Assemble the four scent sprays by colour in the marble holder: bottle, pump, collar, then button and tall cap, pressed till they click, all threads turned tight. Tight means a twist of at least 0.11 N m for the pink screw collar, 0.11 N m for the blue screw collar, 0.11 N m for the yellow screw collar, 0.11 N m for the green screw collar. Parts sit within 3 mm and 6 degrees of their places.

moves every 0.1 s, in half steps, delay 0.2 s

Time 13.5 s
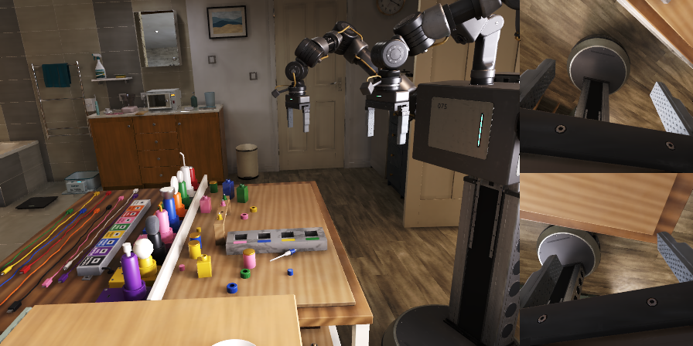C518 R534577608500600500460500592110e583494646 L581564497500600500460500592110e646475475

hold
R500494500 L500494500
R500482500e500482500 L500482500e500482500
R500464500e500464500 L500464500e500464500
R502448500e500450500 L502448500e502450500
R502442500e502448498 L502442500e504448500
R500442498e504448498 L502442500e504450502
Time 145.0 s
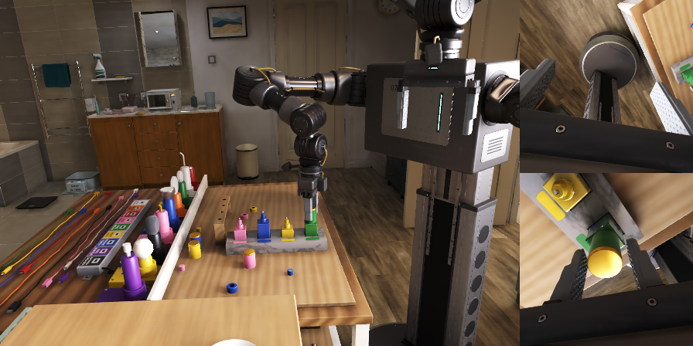C518 R533624510500600500542500591046e491528544 L581544427500600500428500570110e639465401

R484436526500502500500e499438546
R465440554500506500500e491448587
R446470582500508500500e484476620
R434502599500508500500
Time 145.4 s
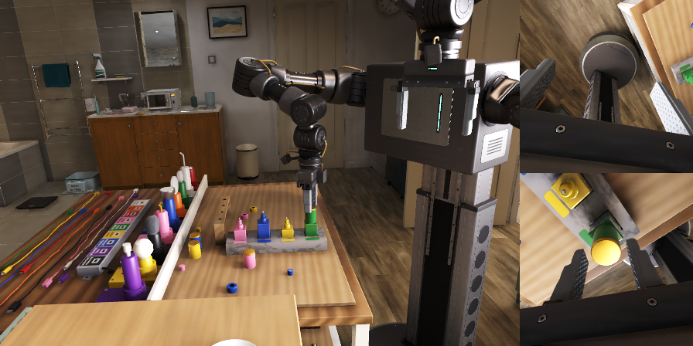C518 R533618510500600500542500591046e492520547 L581545427500600500428500570110e639465401

R430530604500508500500
R432538601500508500500
R434542599502508500500
R434544599502508500500e520538637
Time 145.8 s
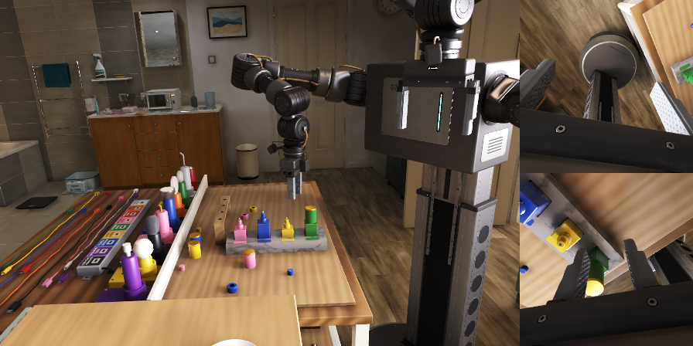C518 R521614528500600500547500588041e489519573 L581545428500600500428500570110e639464401

R434546601502510500500e529536630
R434546599500510502500e536532621
R434546599500508502500
R434546599500508502500
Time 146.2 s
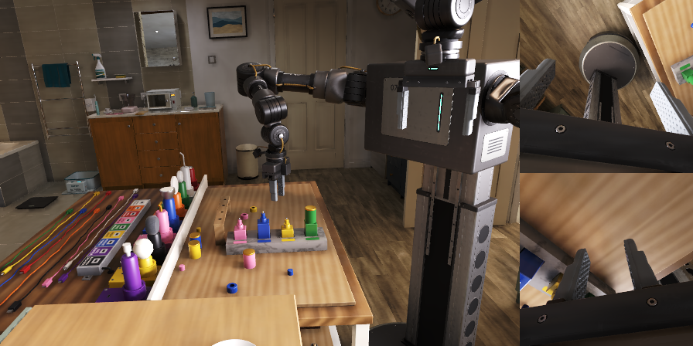C518 R510621544501600500551499586041e492527599 L581545427500600500428500570110e639465401

R434548599500508500500
R437548593500508500500
R448548578500506502500
R462542558500504502500
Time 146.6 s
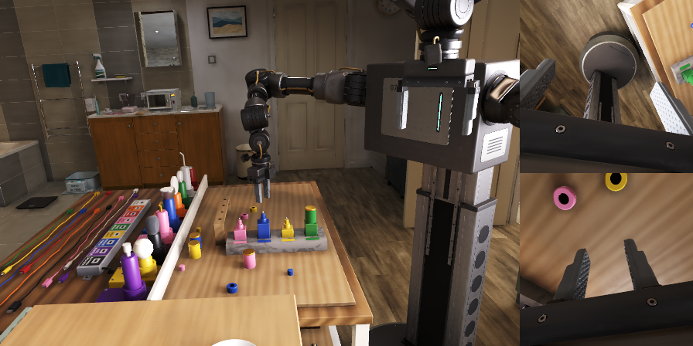C518 R496631566501600500557500582041e501534619 L581545427500600500428500570110e639465401

R479526530
R491512511
hold
hold
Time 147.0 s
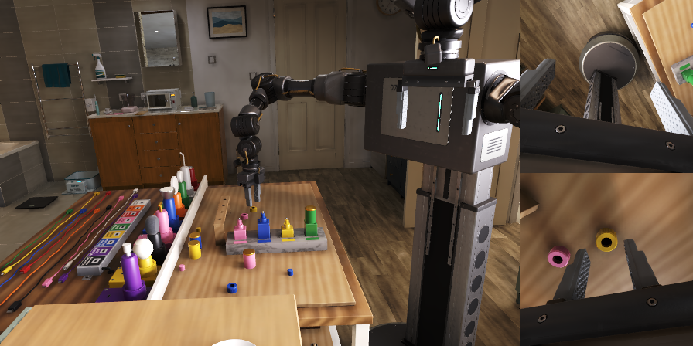C518 R488639577501600500559500581041e505538626 L581544428500600500428500570110e639465401

hold
hold
R502514502
R502528502
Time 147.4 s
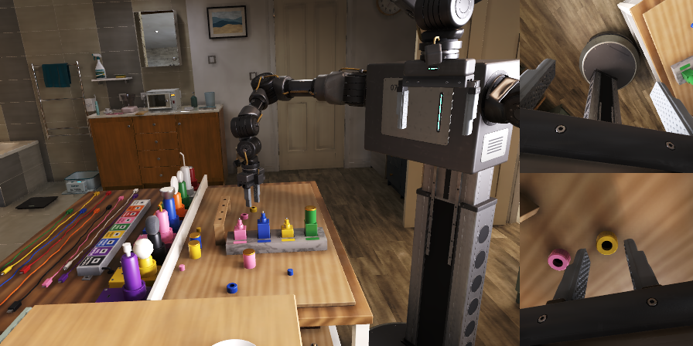C518 R487640578500600500559500581041e505538626 L581545427500600500428500570110e639465401

R502534502
R500530500
R500518500
hold
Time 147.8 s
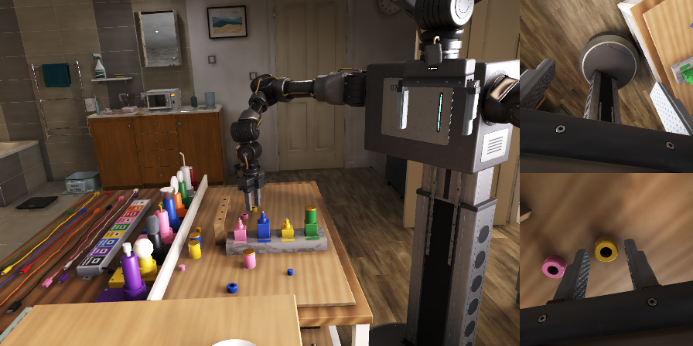C518 R488644578500600500559500581041e505540625 L581545427500600500428500570110e639465401

hold
R502500500500500502460
hold
R500500500500500500500
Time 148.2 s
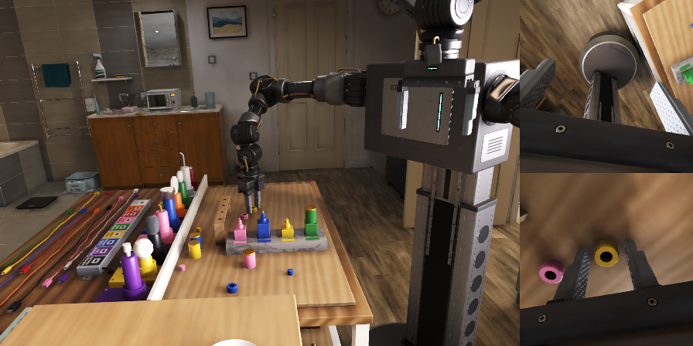C518 R488646578500600500559500581041e504541624 L581545427500600500428500570110e639465401

hold
hold
hold
hold
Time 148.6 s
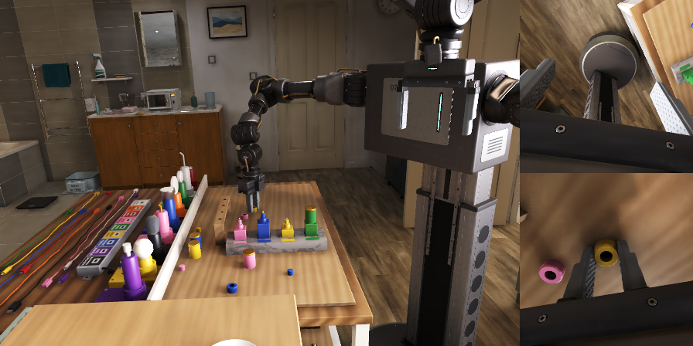C518 R488646578500600500559500581026e504541624 L581545427500600500428500570110e639465401

hold
R505482489500496500500
R512464475500492500500
R522452443500484500500
R534452416500478500500
R540452395500474500500
R543454391500474500500e452472406
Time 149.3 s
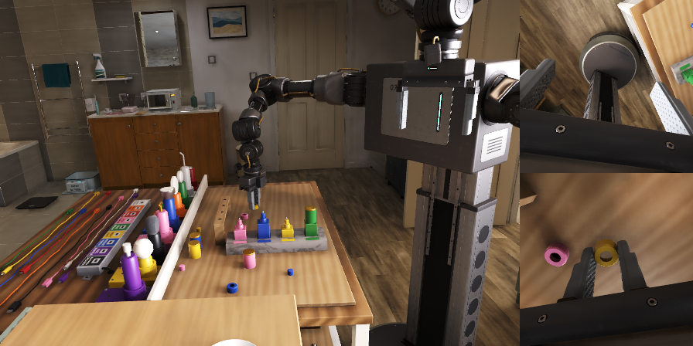C518 R489642575500600500556500583026e503539623 L581545428500600500428500570110e639465401

R543456389500472498500
R545456391500472498500
R545456391500472500500
R545456391500474500500
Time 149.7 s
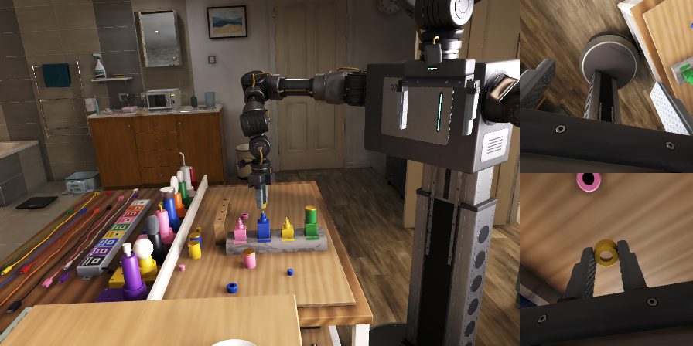C518 R497632554499600500540500592026e495534607 L581545427500600500428500570110e639464401

R543456391500474500500e480464377
R543456393500474500500e488460379
R545458391500472500500e495462376
R544468395500474498500e502472383
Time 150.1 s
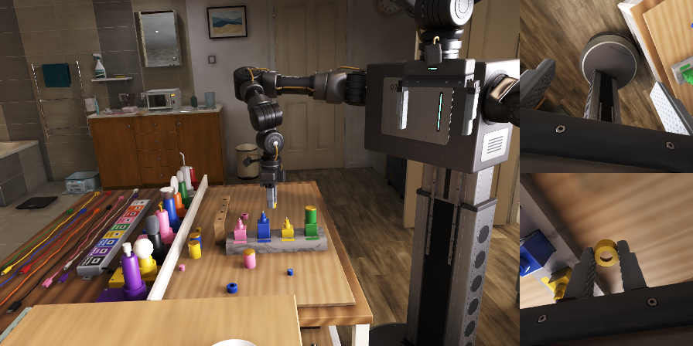C518 R505625536499600500525500597026e489529585 L581545427500600500428500570110e639464401

R534496416500480498500
R522520443500486500500
R510526475
R503514494498498500500
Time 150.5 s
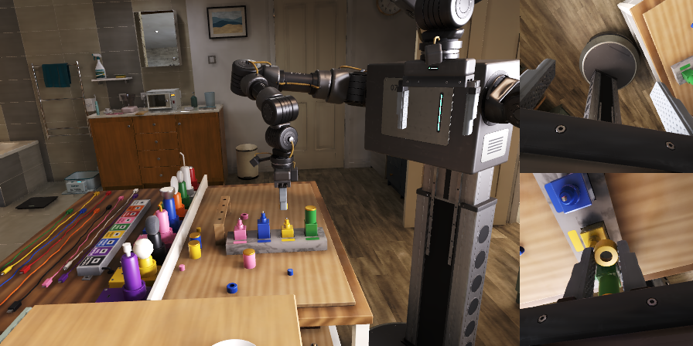C518 R513618515500600500508500600026e489523562 L581545427500600500428500570110e639464401

hold
hold
R500498500
R500506498500494500500
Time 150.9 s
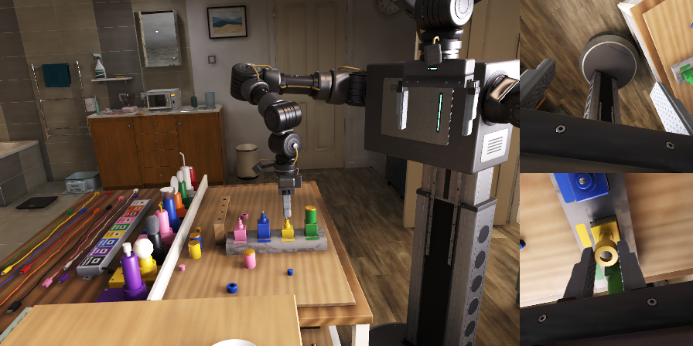C518 R515621510500600500504500600026e489526558 L581545427500600500428500570110e639465401

R500518498500482500500
R500528500500472500500
R500530502500470500500
R500528500500472500500
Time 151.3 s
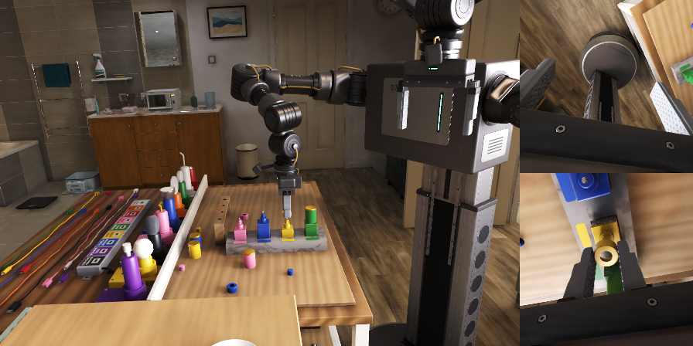C518 R515622510500600500499500600026e489527558 L581545427500600500428500570110e639465401

R502526500500474500500
R502520500500480500500
R500510500
R498504500500520500500
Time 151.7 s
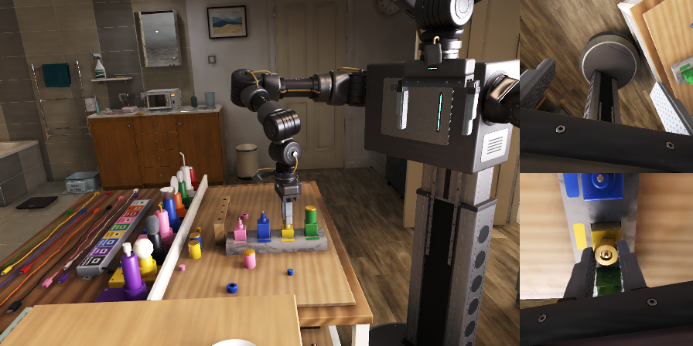C518 R515627510500600500482500598026e488531557 L581545427500600500428500570110e639465401

R498506500500566500500
R498506500500606500500
R500506502500624500500e498510504
R500506502500626500500
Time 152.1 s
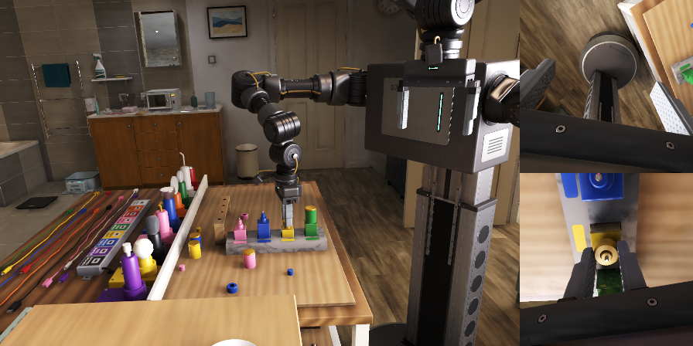C518 R515629510500600500491500600026e488532557 L581545427500600500428500570110e639465401

R500506502500626500500
R500506502500626500500
R500506502500626500500e498510504
R500506502500626500500
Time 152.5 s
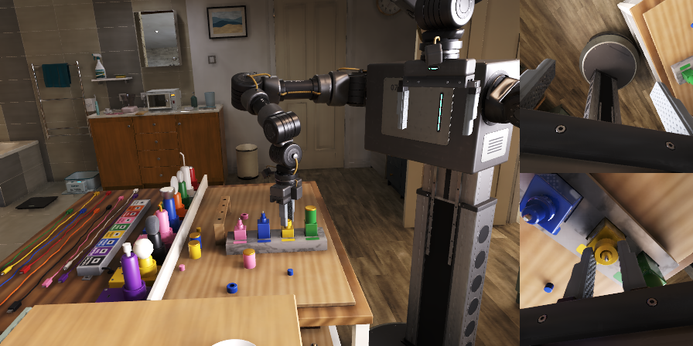C518 R515629510500600500566500576026e488534557 L581545427500600500428500570110e639465401

R500506502500626500500
R500506502500628500500e498502502
R500506502500628498500e502486496
R500506502500626500500
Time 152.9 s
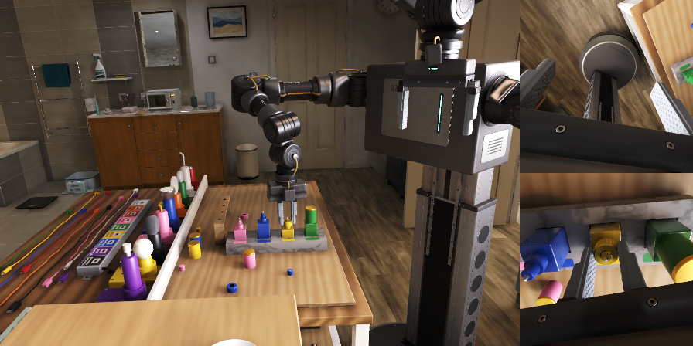C518 R515629510500600500600500504026e488535558 L581545427500600500428500570110e639465401

R500506502500626500500
R500506502500626500500
R500506502500628500500e498510504 Le500498500
R500506502500628500500
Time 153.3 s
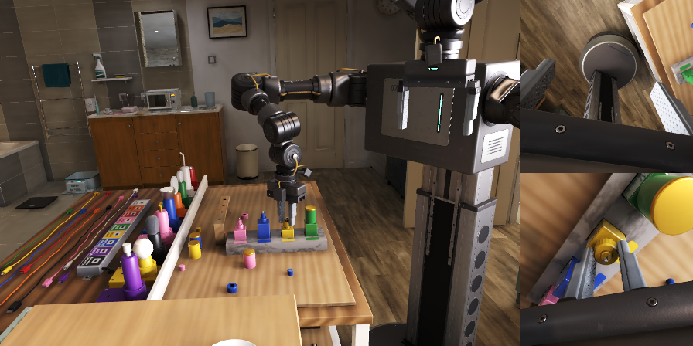C518 R515629510500600500572500431026e488534558 L581545427500600500428500570110e639465401

R502506502500628500500
R502506502500626500500e500496498
R500506500500626500500e501484492
R500506500500626498500
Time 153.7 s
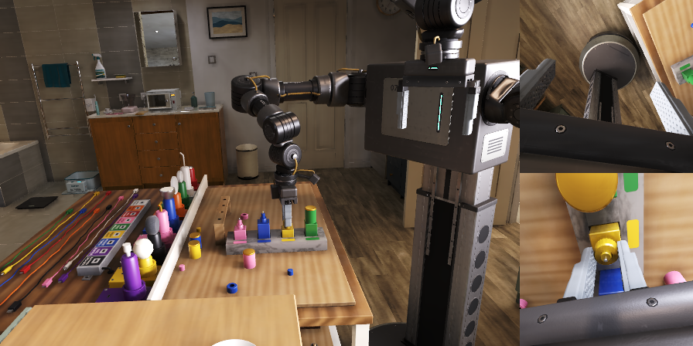C518 R515629510500600500498500400026e488536558 L581545427500600500428500570110e639465401

R502506500500626500500
R502506500500626500500
R500506500500626500500e498508502
R500506500498626500500
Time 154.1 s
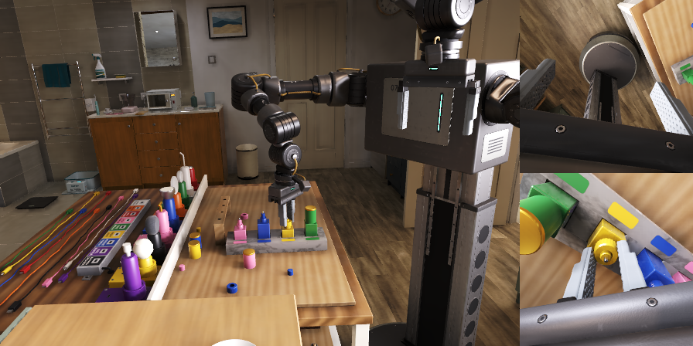C518 R515629510500600500426500433026e488534558 L581545427500600500428500570110e639465401

R500506500498628500500
R500506500500628500500e498502502
R500506500500626500500e500488496
R500506500500604500500
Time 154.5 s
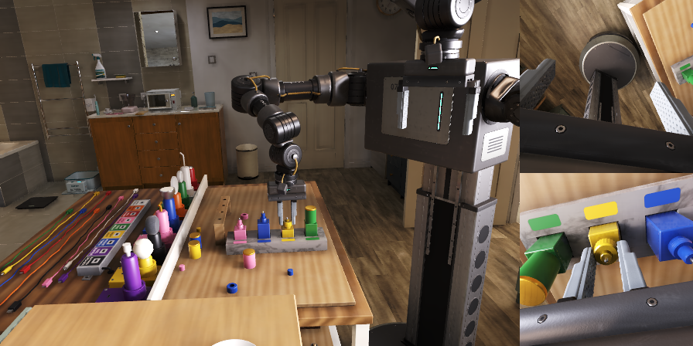C518 R515629510500600500400500507026e488536558 L581545427500600500428500570110e639464401

R500506500500560500500
hold
hold
hold
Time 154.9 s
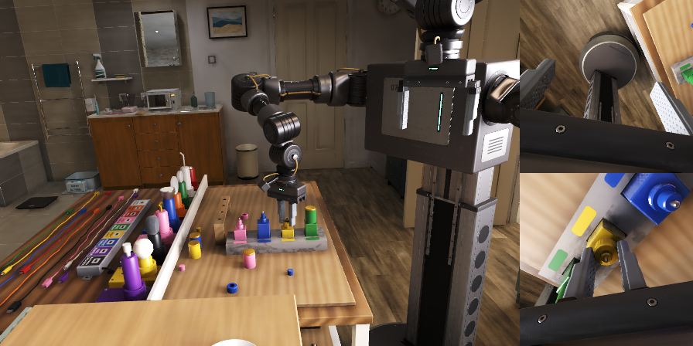C518 R515629510500600500425500566026e488534558 L581545427500600500428500570110e639464401

R498504500500498500510
R498504500500488500509
R498504500500450500500e502496496
R498504500500410500500
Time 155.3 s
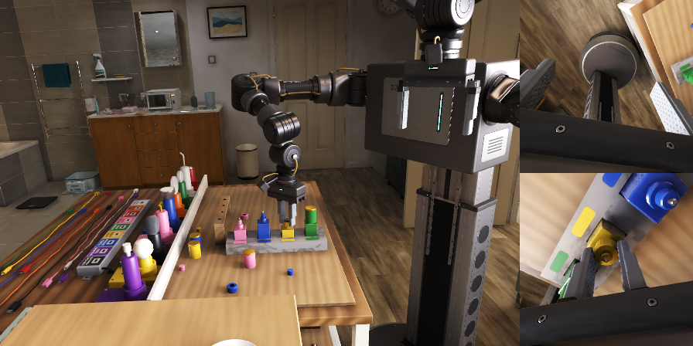C518 R515629510500600500426500567026e488534558 L581545427500600500428500570110e639464401

R500500500500384500500
R502498500500376500500e501488494
R502500500500374500500
R500500500500374500500
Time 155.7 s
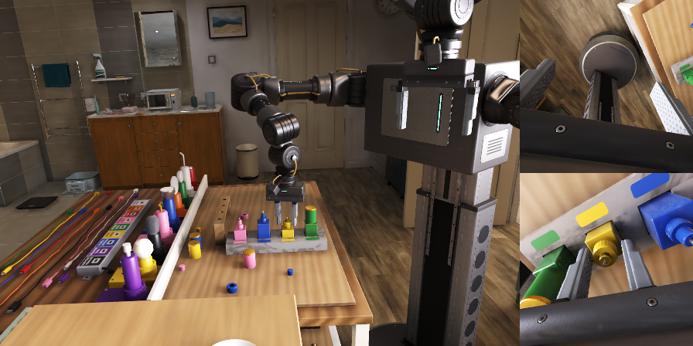C518 R515630510500600500401500515035e488534557 L581545427500600500428500570110e639465401

R498502500500376500500e502492496
R498500500500376500500
R500500500500376500500
R500498500500374500500e502488496
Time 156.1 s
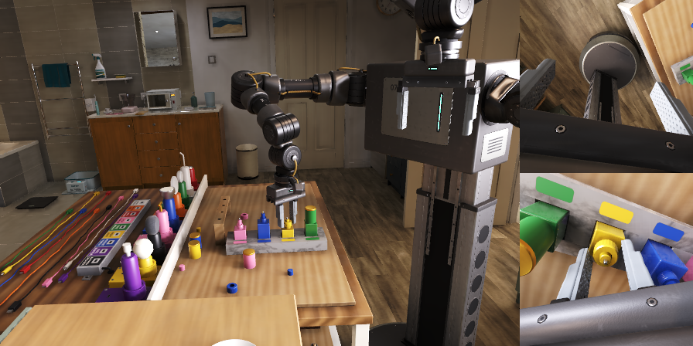C518 R515630510500600500422500438035e488532556 L581545427500600500428500570110e639464401

R500498500500374500500
R500500500500376500500
R502500500500376500500e501488494
R500500500500376500500
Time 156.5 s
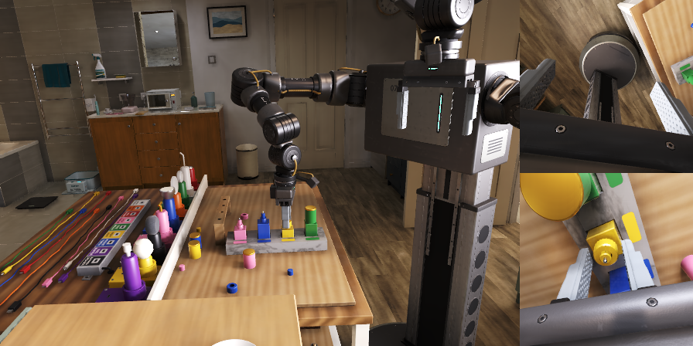C518 R515630510500600500492500400035e489530556 L581545427500600500428500570110e640465401

R500500500500374500500
R500502500500374500500e502492496
R500500500500376500500
R500498500500376500500
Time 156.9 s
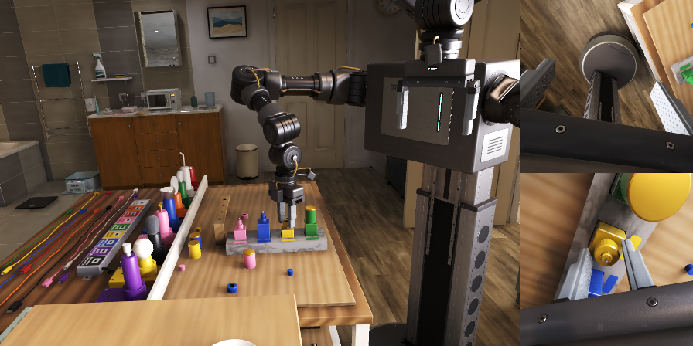C518 R515630510500600500567500426035e489528554 L581545427500600500428500570110e639464401

R500498502500374500500e503488494
R500500502500376498500
R500500500500376498500
R500500500500376500500e503490494
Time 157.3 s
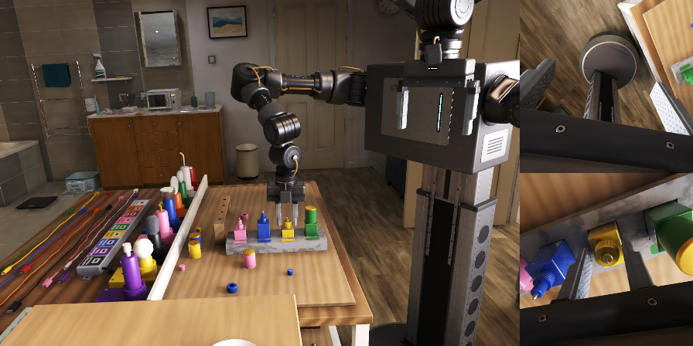C518 R515630510500600500600500498035e489526554 L581545427500600500428500570110e639465401

R500500500500374500500
R500500500500374500500e498510504
R502500500500374500500
R500500500500376500500
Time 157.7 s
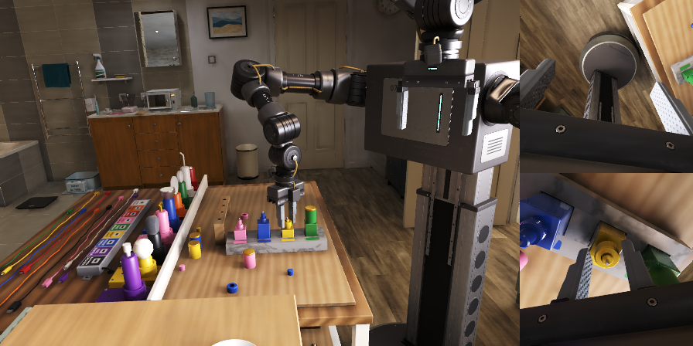C518 R515630510500600500570500572035e490524553 L581545427500600500428500570110e639465401

R500500502500376500500
R500500500500382500481e502488496
R502500500500416500500
R500500500500464500500
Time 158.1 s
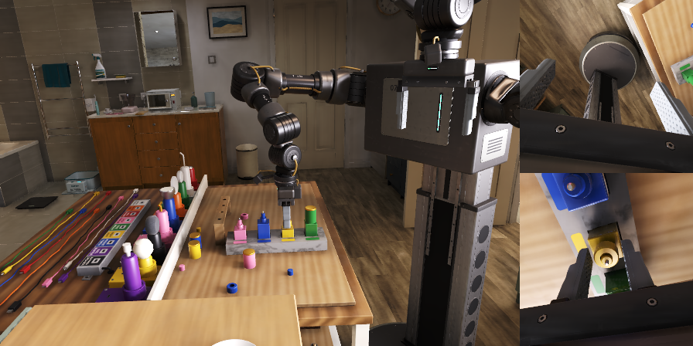C518 R515630510500600500496500600035e490525553 L581545427500600500428500570110e639465401

R500500500500532500500
R500500500500586500500
R500500500500618500500
R500500500500624500500e498508504
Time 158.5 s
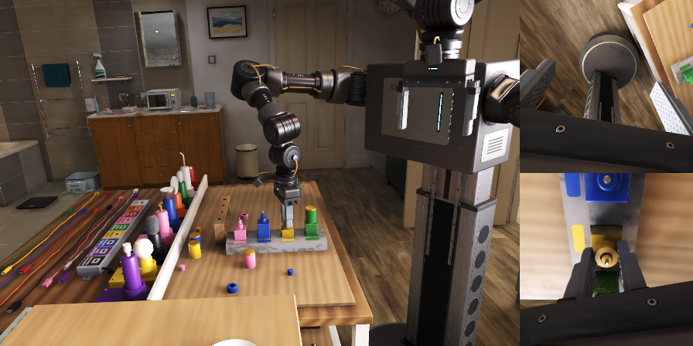C518 R515630510500600500484500599026e490524553 L581545427500600500428500570110e639464401

R500500500500626500500
R500500500500626500500
R500500500498626500500
R500500500498626500500e499508506
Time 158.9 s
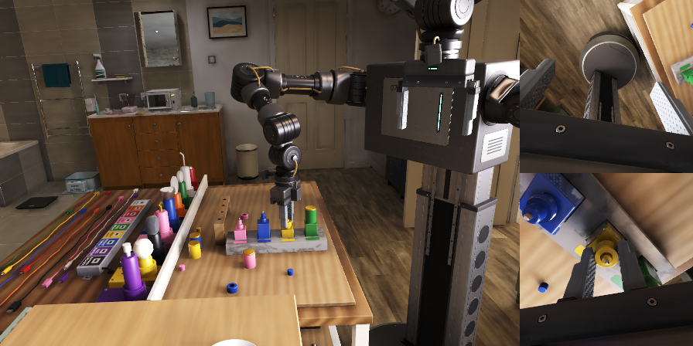C518 R515630510500600501561499579026e489526554 L581545427500600500428500570110e639465401

R500500500500626500500
R500500500500626500500
R500500500500626502500
R500500500500628502500e498504502
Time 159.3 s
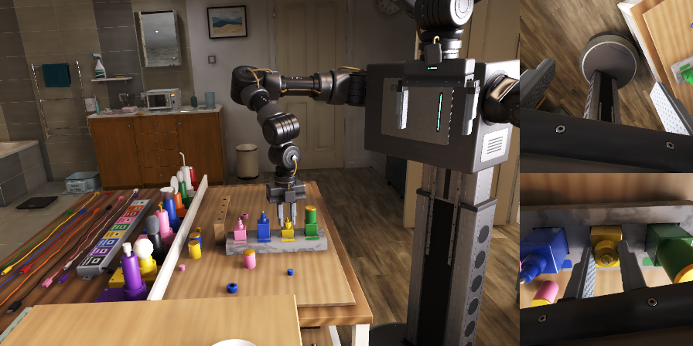C518 R515630510501600500600499509026e489528555 L581545427500600500428500570110e639464401

R500500500500626500500
R498500500500626500500
R498500500500626500500
R500500500500626500500
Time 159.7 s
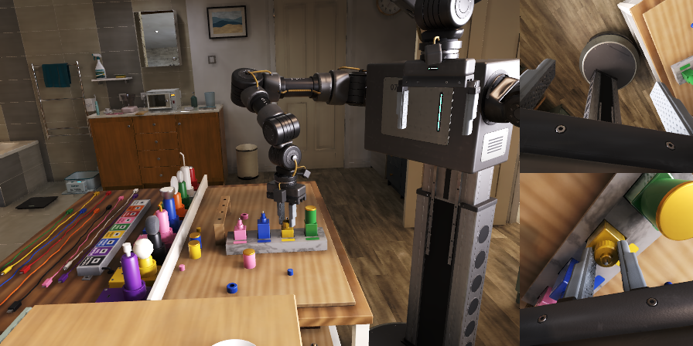C518 R515630510500600500574500433026e489530556 L581545427500600500428500570110e639464401

R500500500500626500500e502506498
R500500500500628500500
R500500500502628500500
R500500500502626500500
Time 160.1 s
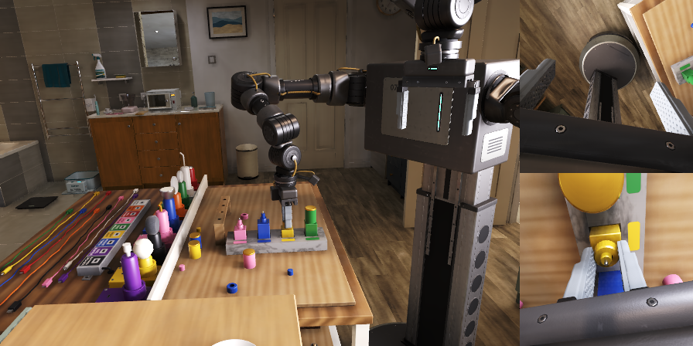C518 R515630510500600499501499400026e488533557 L581545427500600500428500570110e639464401

R500500500500626500500e502508498
R500500500500626500500
R500500500500628500500
R500500500500628500500
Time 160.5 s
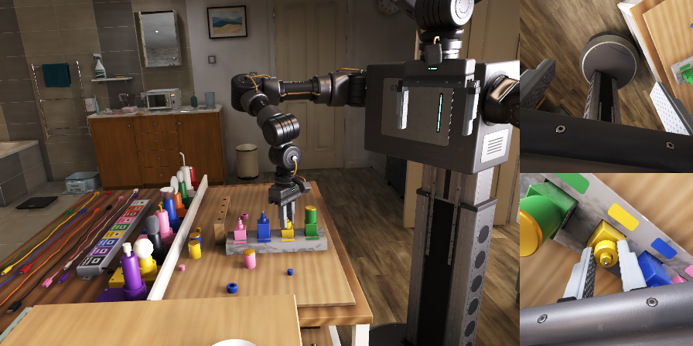C518 R515630510500600500427500431026e488534558 L581545427500600500428500570110e639465401

R500500500500626500500e498506504
R500500500500626500500
R500500500500628500500
R500500500500618500500
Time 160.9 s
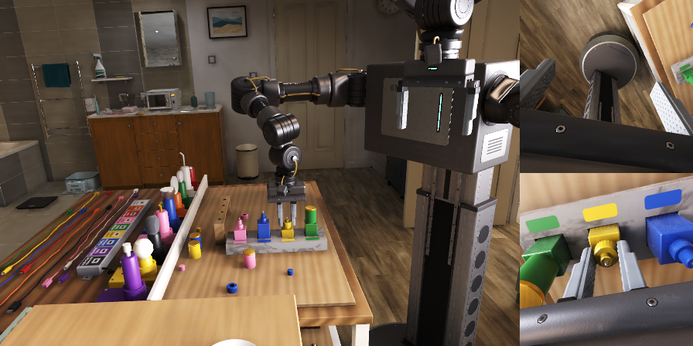C518 R515630510500600500400500507026e488536558 L581545427500600500428500570110e639465401

R500500500500580500500
hold
R500500500500508500500
hold
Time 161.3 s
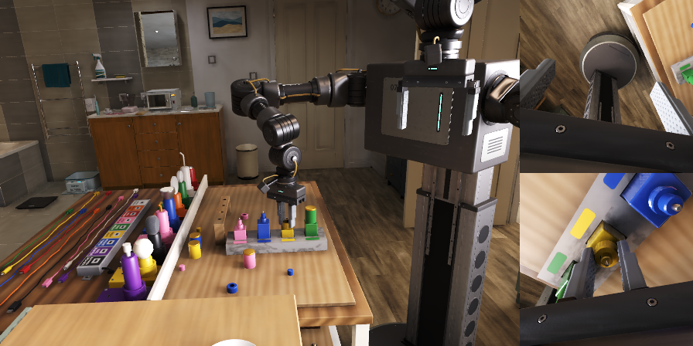C518 R515630510500600500424500565026e488538558 L581545427500600500428500570110e639464401

hold
R500500500500498500510
R500500500498486500509e498492502
R500500500498450500500
R500500500500408500500
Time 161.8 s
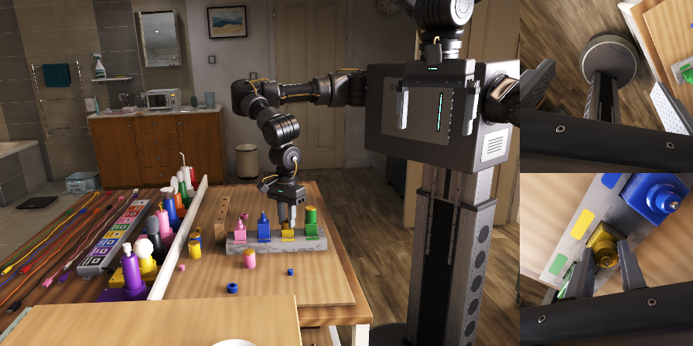C518 R515630510500600501426500567026e488538558 L581545427500600500428500570110e639464401

R502500500500382500500
R502500500500376500500e501486494
R500500500500376500500
R500498500500376500500
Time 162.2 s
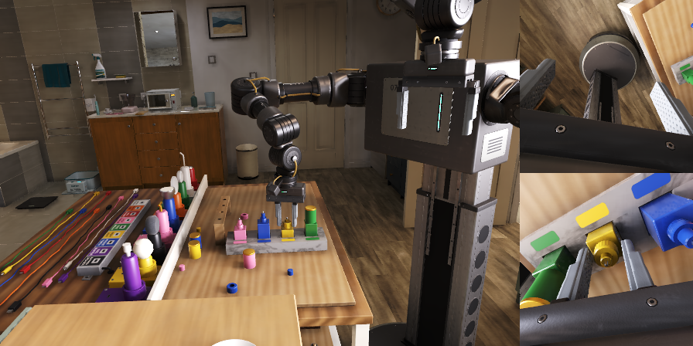C518 R515630510500600500401500515035e488537558 L581545427500600500428500570110e639464401

R500498500500374500500
R500500502500374500500
R500500502500374500500e502490496
R500500500500376500500
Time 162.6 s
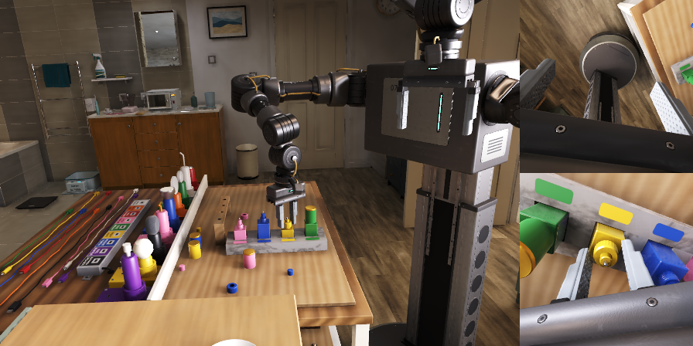C518 R515630510500600500422500438035e488535558 L581545427500600500428500570110e639465401

R500500500500376500500
R500500500500374502500e503488490
R500500500500374502500
R500498500500374500500
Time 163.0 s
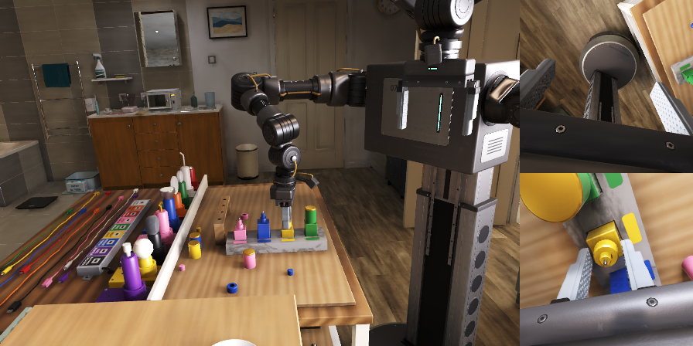C518 R515630510500600500481500402035e488533557 L581545427500600500428500570110e639465401

R500500500500376500500
R500500500500376500500e502488496
R500500500500376500500
R500498500500376500500
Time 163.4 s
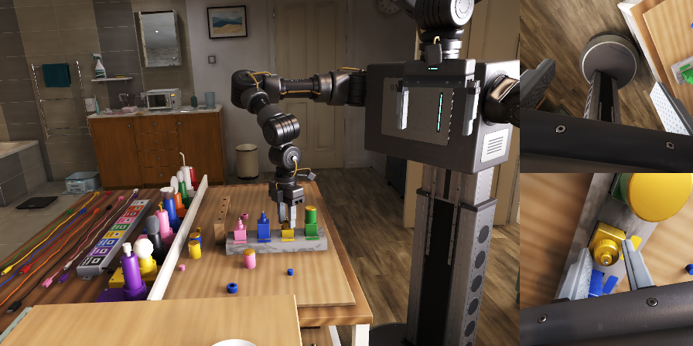C518 R515630510500600500567500426035e489531556 L581545427500600500428500570110e639465401

R502498502500374500500
R500500500500374500500e501488494
R500500500500376500500
R500500500500376500500
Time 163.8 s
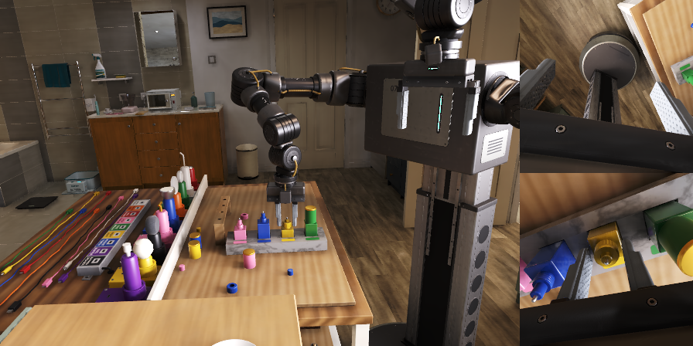C518 R515630510500600500600500498035e489530555 L581545427500600500428500570110e640465401

R500500500500376500500
R500500500500374500500e502488496
R500500500500376500500
R500500500500376500500
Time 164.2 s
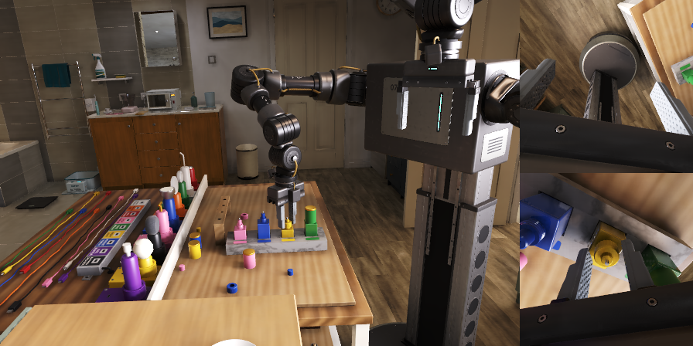C518 R515630510500600500577500564035e489528554 L581545427500600500428500570110e639464401

R500498500500376500500
R500500500500380500481e505486489
R500500500500416500500
R500500500500464500500
